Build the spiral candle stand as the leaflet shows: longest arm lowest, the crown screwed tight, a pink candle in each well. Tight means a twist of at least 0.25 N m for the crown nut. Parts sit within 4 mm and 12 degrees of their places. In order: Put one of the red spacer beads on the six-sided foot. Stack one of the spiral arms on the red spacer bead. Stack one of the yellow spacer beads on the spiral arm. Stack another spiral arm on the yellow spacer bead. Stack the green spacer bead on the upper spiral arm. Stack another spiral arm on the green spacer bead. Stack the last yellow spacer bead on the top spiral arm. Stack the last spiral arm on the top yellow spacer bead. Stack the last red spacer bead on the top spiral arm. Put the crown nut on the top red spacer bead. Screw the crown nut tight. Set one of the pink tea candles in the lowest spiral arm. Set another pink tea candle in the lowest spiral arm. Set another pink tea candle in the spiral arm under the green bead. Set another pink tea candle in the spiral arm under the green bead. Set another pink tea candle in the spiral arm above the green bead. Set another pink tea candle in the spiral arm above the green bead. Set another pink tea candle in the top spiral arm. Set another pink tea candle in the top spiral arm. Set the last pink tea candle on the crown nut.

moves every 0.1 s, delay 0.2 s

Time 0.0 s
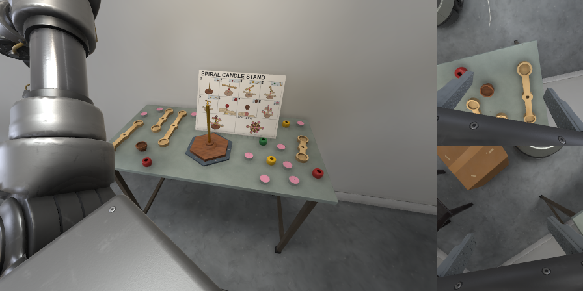C542 R632561254500600500421500561110e619485192 L380587379500600500421500561110e433496346 E538542

hold
B503500504
B510500513
B520500527
R501501503 L500501502 B531501540
R501501505 L500502502 B540502552
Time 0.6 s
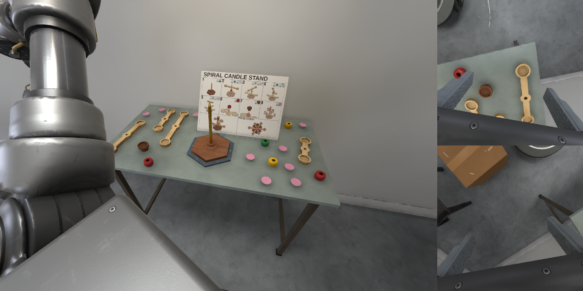C542 R632560254500600501421500561110e620485193 L380586379500600500421500561110e433497348 E538542

L499502501 B547503561
B552503567
R499500501 B555503570
B557504574
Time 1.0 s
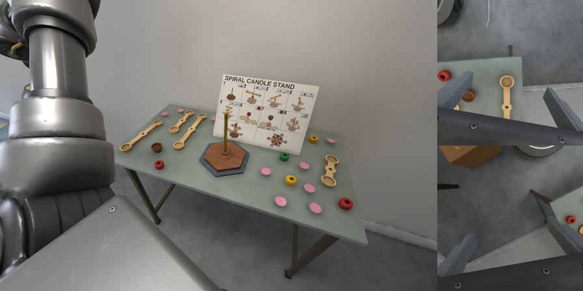C542 R632561255500600500421500561110e619485192 L379587378500600500421500561110e433496346 E538542

B557504574
L498500500 B556504572
B552503566
B544503557
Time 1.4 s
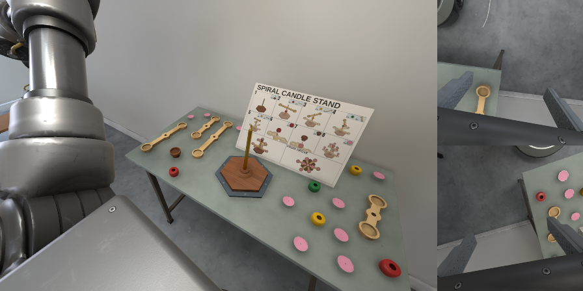C542 R632561255500600500421500561110e619485192 L379587378500600500421500561110e432496346 E538542

L500499498 B538502548
B529502536
R500499497 B519501524
L500499499 B508501510
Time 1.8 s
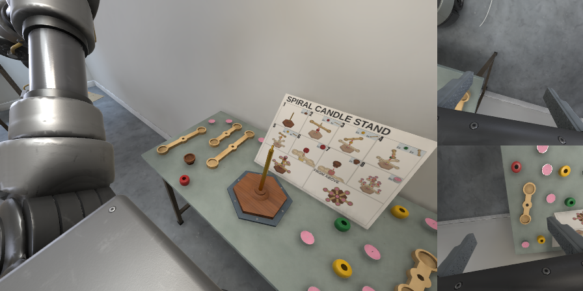C542 R632561255500600500421500561110e619485192 L380587378500600500421500561110e433496346 E538542

R499499496 L501498499
hold
hold
hold
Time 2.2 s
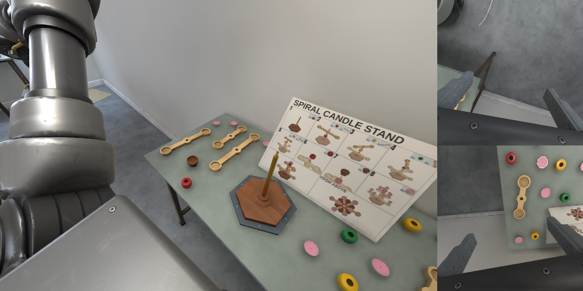C542 R632561254500600500421500561110e619485192 L380586379500600500421500561110e433496347 E538542

R500500501
hold
hold
hold
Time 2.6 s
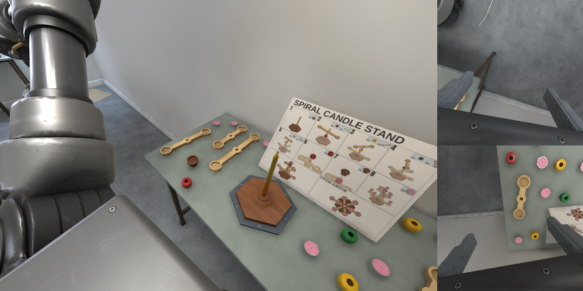C542 R632561254500600500421500561110e619485192 L380587379500600500421500561110e433496346 E538542

hold
B500500500
E486505
E459514
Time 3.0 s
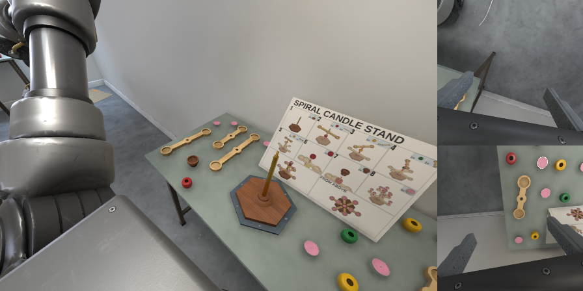C542 R632561254500600500421500561110e619485192 L380587379500600500421500561110e433496346 E538542

E425525
E397534
E382539
E387537
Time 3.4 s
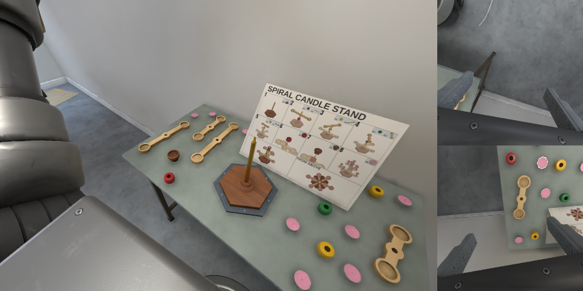C547 R621559288500600500408500539110e625483225 L346585344500600500408500539110e405495326 E523547

E409530
E443519
hold
hold
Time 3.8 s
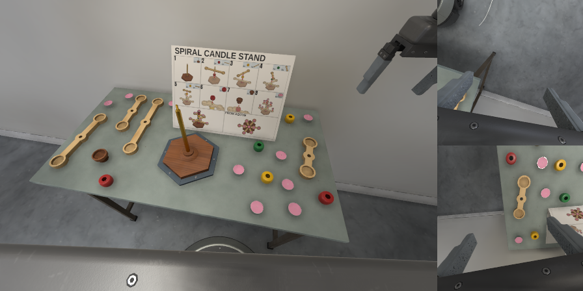C555 R586556335500600500400500498110e616480279 L312582273500600500400500498110e374492281 E499555

hold
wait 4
R501500500
R504499499501501500500
R508498498501502501500
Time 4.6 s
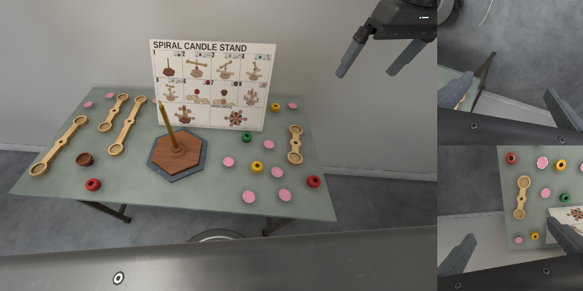C556 R583556338500600500400500494110e614480283 L311582266500600500400500494110e372492277 E496555

R511496497501504501500
R515496496502505502500e510500487
R518495495503506502500e513501482
R522495493503507502500e517503479
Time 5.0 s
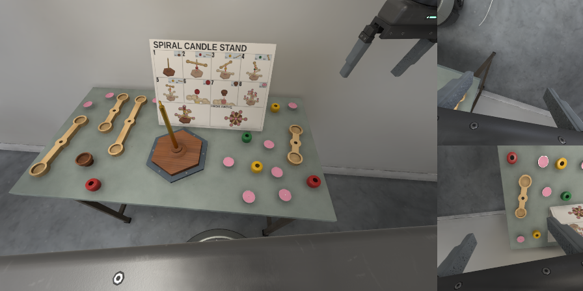C556 R586555338499600501400499498110e617481280 L311582266500600500400500494110e372492277 E496555

R525496491503508503500e519505477
R527497490504509504500e522507474
R527499488504510505500e523509472
R527500487504510506500e524512471
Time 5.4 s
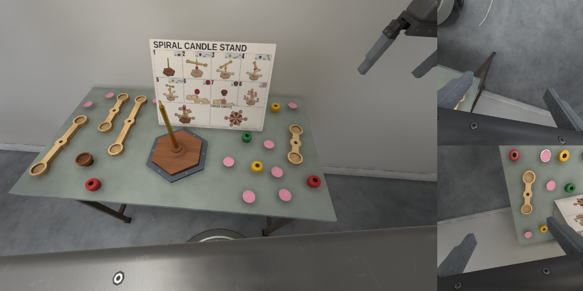C556 R595553335495600506400495508110e625482270 L311582266500600500400500494110e372492277 E496555

R528503486504510506500e525516470
R527506485503510507500e526521470
R524510484503510509500e527525471
R521513485503509510500e527529471
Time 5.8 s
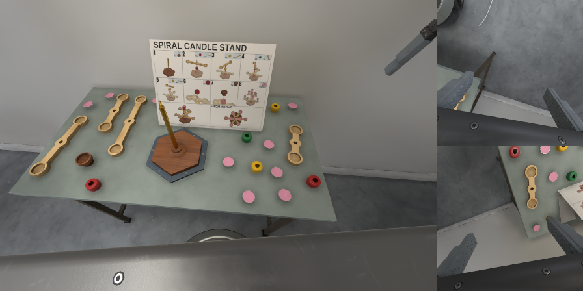C556 R607554329488598514404485522110e636489258 L311582266500600500400500494110e372492277 E496555

R517517486503509511500e527534473
R512521488502508512500e526539477
R505524490502506513500e524543481
R499525493502504513500e522546486
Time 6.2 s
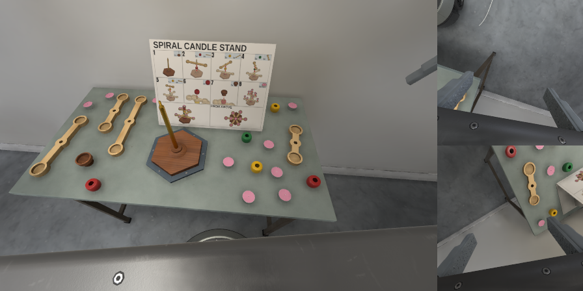C556 R615560323475595520411470533110e647503247 L311582266500600500400500494110e372492277 E496555

R491526496502503513500e520550492
R483527500501501513500e517550500
R476527503500499514500e513549507
R468524507501496514500e510550514
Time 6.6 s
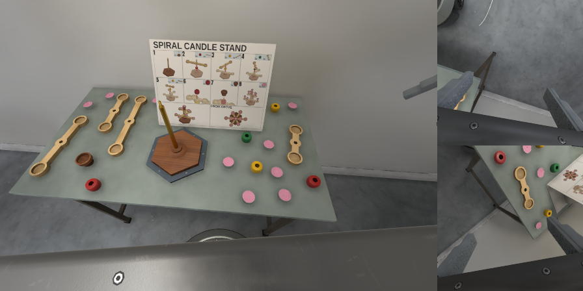C556 R613570321459588525420452537110e655524243 L311582266500600500400500494110e372492277 E496555

R462521510501495512500e507549522
R461520519503495509500e502546531
R467528536508497502500e498543538
R470541547513497495500e493539544 Le499499501
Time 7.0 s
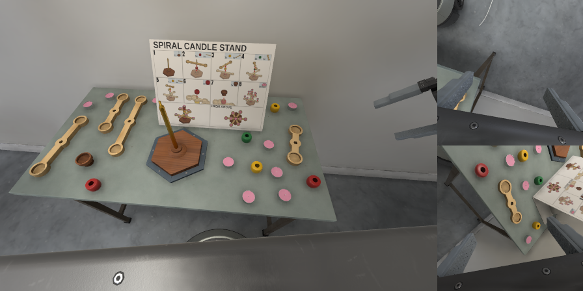C556 R600580324443579523428438532110e658543252 L311582266500600500400500494110e372492277 E496555

R464544542513493491500e489529546
R456537524509489492500e487520543
R454523508504487494500e486509540
R459512497499488496500e486500537
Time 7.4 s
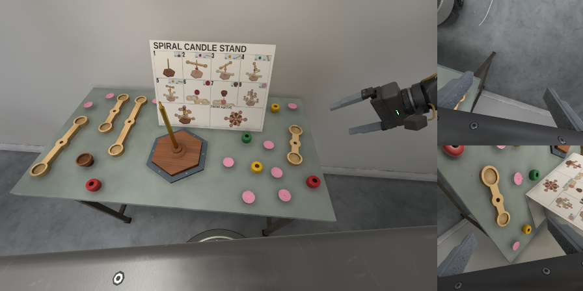C556 R585596340445578530423439517110e654557270 L311582266500600500400500494110e372492277 E496555

R466506493496489497500e487492532
R472504492495489496500e487486528
R477503492495490494500e486481529
R482502491496491493500e486480525
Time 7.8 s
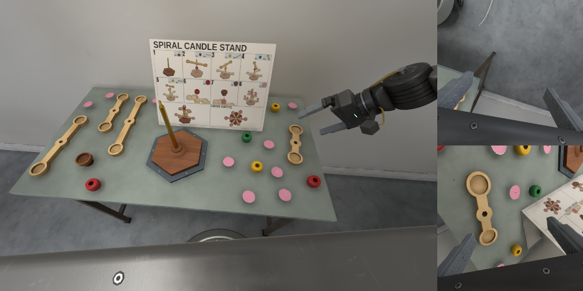C556 R568601339445582517417444503110e648554285 L311582266500600500400500494110e372492277 E496555

R487501491496492492500e487477523
R491500492497492491500e486474521
R496500493497493490500e485472519
R501499494497495489500e485470516
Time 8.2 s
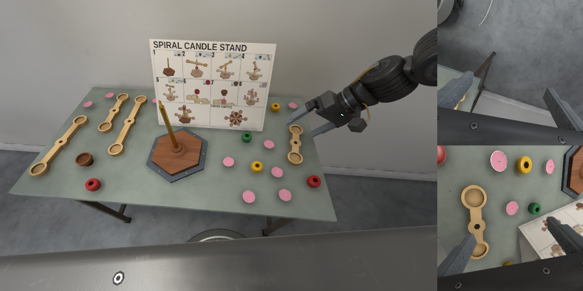C556 R562602336452588507412452496110e643545294 L311582266500600500400500494110e372492277 E496555

R505498495498496489500e486468512
R509497496498497489500e487469509
R512496496498498489500e487468506
R513495497499499488500e488470505
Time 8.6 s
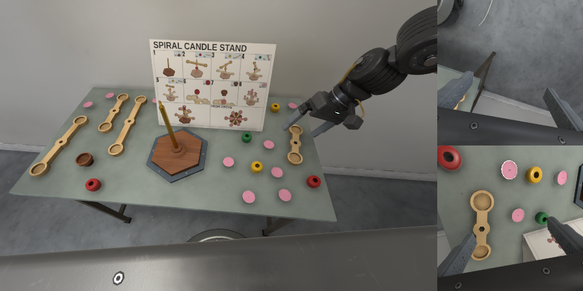C556 R563601333466594501406466491110e637533299 L311582266500600500400500494110e372492277 E496555

R514494498500499489500e488472503
R516493498500500490500e488474501
R516493498499501491500e491475498
R516493499500502491500e491477498
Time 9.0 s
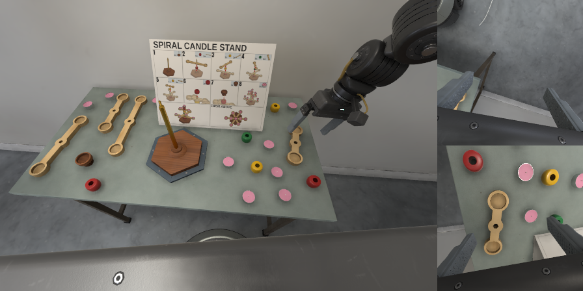C556 R568599332481598500402481490110e633521300 L311582266500600500400500494110e372492277 E496555

R515493500500502492500e493479497
R514493499500501493500e493481497
R512494499500501494500e494484497
R511495499500501495500e495487497
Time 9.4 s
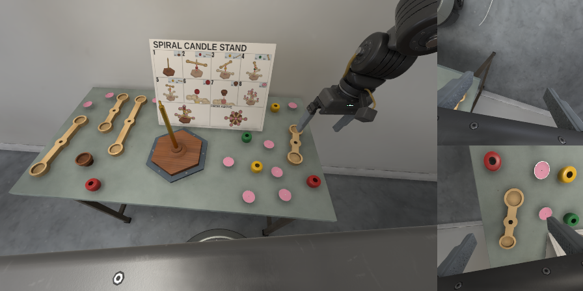C556 R575596332492600500401492492110e630512299 L311582266500600500400500494110e372492277 E496555

R509496499500501496500e496490497
R506496499500501497500e497492498
R504497500500501498500e498495499
R502499500
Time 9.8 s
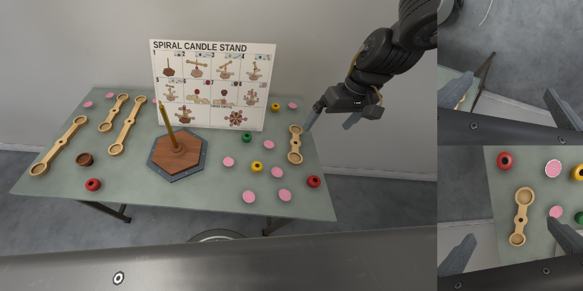C556 R579594332499600500400499493110e628508298 L311582266500600500400500494110e372492277 E496555

hold
hold
R499493500
R499486498500499500496
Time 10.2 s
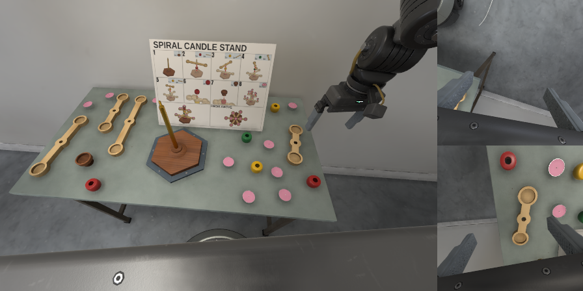C556 R579594331500600500400500494110e628507298 L311582266500600500400500494110e372492277 E496555

R495481492497494500500
R491482485493487499489
R488492480489481498500
R487505477487477497493
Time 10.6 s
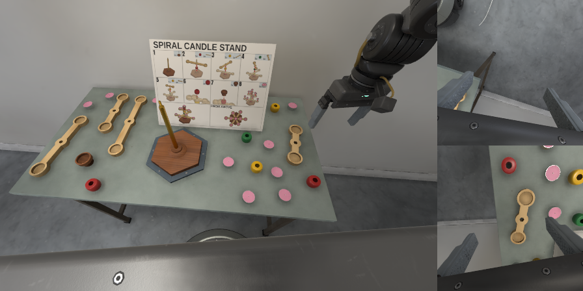C556 R577587328501600496401500485099e626503297 L311582266500600500400500494110e372492277 E496555

R488514476486475495500e472495522
R490518477487474494494e467496525
R491520480488475493500
R492521480488475492493
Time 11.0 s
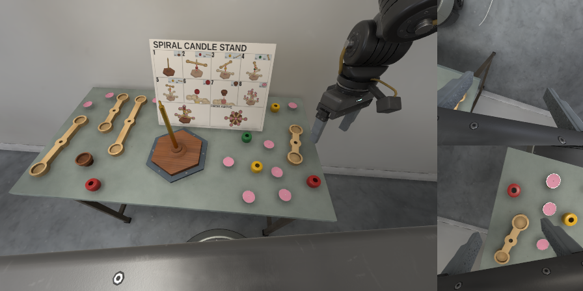C556 R573591319512597480412501453086e615501305 L311582266500600500400500494110e372492277 E496555

R494521482489475491500
R495522483490475491494e450504527
R496522484491475490500e444506526
R496522485492474489493e440512526
